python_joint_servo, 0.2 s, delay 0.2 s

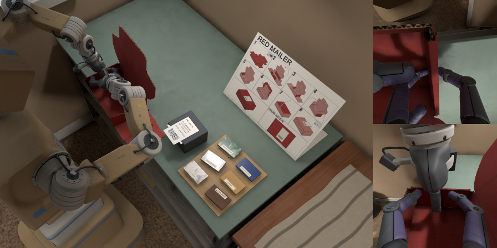R joints 65 3 -67 79 -41 -12 149, 444 167 855, 18 86 -47, 98 -21 0, 56, tips 0 -36 146, 0 36 147. L joints 108 22 -114 94 -66 4 59, 462 193 795, 15 -4 -99, 22 97 -1, 13, tips 0 11 143, 0 -19 145. Torso joints 386. Base. Camera -7 -754 1985, 39 37 -84, 69 -73 0
right.servo_j([1.128, 0.061, -1.172, 1.383, -0.716, -0.203, 2.605])
right.gripper.move(0.056)
right.move_thumb(0.000, -0.036, 0.146)
right.move_index(0.000, 0.036, 0.147)
left.servo_j([1.883, 0.388, -1.990, 1.641, -1.145, 0.075, 1.027])
left.gripper.move(0.013)
left.move_thumb(0.000, 0.011, 0.143)
left.move_index(0.000, -0.019, 0.145)
torso.move(0.386)
base.move(0.000, 0.000, 0.000)

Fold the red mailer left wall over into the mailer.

left.servo_j([1.872, 0.384, -1.993, 1.635, -1.139, 0.067, 1.025])
left.gripper.move(0.000)
left.move_thumb(0.000, -0.013, 0.129)
left.move_index(0.000, 0.020, 0.122)
